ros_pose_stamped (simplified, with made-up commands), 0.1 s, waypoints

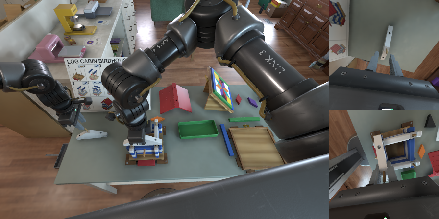R 365 24 185, -1 0 -100, 98 -18 0, 17. L 526 290 122, 0 -1 -100, -100 8 0, 30. Base. Head -12 54. Camera 122 -14 692, 58 -12 -81, -21 -98 0
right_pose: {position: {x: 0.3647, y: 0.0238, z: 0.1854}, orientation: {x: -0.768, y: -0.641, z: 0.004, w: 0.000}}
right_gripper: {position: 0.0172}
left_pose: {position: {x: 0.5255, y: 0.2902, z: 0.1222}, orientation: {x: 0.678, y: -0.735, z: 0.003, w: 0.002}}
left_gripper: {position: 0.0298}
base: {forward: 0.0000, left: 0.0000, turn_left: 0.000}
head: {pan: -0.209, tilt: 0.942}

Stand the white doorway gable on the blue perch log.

right_pose: {position: {x: 0.3647, y: 0.0218, z: 0.1862}, orientation: {x: -0.768, y: -0.641, z: 0.002, w: 0.001}}
right_gripper: {position: 0.0088}
left_pose: {position: {x: 0.5252, y: 0.2888, z: 0.1230}, orientation: {x: 0.680, y: -0.733, z: 0.002, w: 0.003}}
head: {pan: -0.205, tilt: 0.941}
